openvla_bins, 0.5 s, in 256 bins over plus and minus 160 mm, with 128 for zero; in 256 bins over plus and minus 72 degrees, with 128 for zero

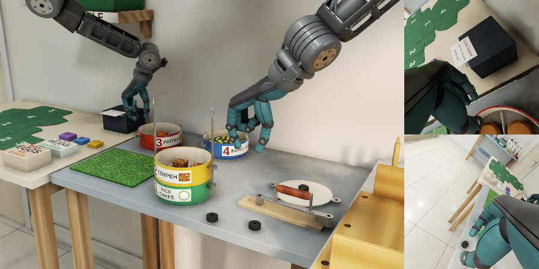R 88 19 840, 0 95 33, -85 -17 50, 16, tips 15 25 124, 15 69 126, 6 43 74, -10 41 66. L -215 -67 1543, 21 95 21, 87 -9 -49, 26, tips 15 -26 124, 24 -67 125, 6 -68 125, -9 -40 66. Base. Camera 1294, 0 -95 -33

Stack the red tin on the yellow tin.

128 128 128 128 128 128 43 128 128 128 128 128 128 128 128 128 128 128 128 129 155 137 128 128 128 53 128 125 128 128 129 128 128 130 128 128 128 127 128 128 128
